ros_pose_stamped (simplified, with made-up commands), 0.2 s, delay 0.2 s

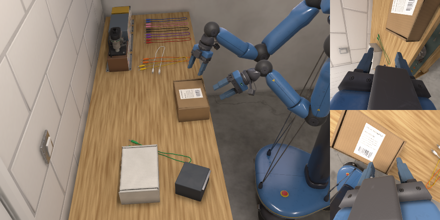R 641 -21 1039, 33 17 -93, 78 -61 16, 60. L 518 169 1051, 84 19 -50, -49 -11 -87, 60. Base. Camera 550 1419 2056, 13 -73 -67, -99 -14 -5
right_pose: {position: {x: 0.6414, y: -0.0206, z: 1.0389}, orientation: {x: -0.877, y: -0.442, z: -0.187, w: 0.001}}
right_gripper: {position: 0.0603}
left_pose: {position: {x: 0.5175, y: 0.1689, z: 1.0514}, orientation: {x: -0.678, y: 0.539, z: -0.312, w: 0.390}}
left_gripper: {position: 0.0596}
base: {forward: 0.0000, left: 0.0000, turn_left: 0.000}

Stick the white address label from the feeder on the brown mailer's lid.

finished: true
